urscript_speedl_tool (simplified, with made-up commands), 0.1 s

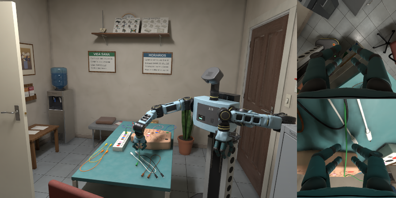R -52 639 1360, 0 88 48, -100 1 -2, 24, tips 19 -20 131, 19 20 131, -19 20 131, -19 -20 131. L 420 483 960, 6 99 -8, -82 0 -57, 23, tips 19 19 131, 19 -20 131, -19 -20 131, -19 19 131. Base. Camera 693, 0 19 98, 100 -2 0

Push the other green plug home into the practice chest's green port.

right: speedl(in_tool([0.002, -0.006, 0.039, 0.00, 0.00, 0.00]), a=5)
right: rq_move(201)
right: set_thumb([0.000, 0.000, 0.000])
right: set_index([0.000, 0.000, 0.000])
right: set_middle([0.000, 0.000, 0.000])
right: set_ring([0.000, 0.000, 0.000])
left: speedl(in_tool([0.000, 0.000, 0.000, 0.00, 0.00, 0.00]), a=5)
left: rq_move(203)
left: set_thumb([0.000, 0.000, 0.000])
left: set_index([0.000, 0.000, 0.000])
left: set_middle([0.000, 0.000, 0.000])
left: set_ring([0.000, 0.000, 0.000])
set_base([0.000, 0.000, 0.00])
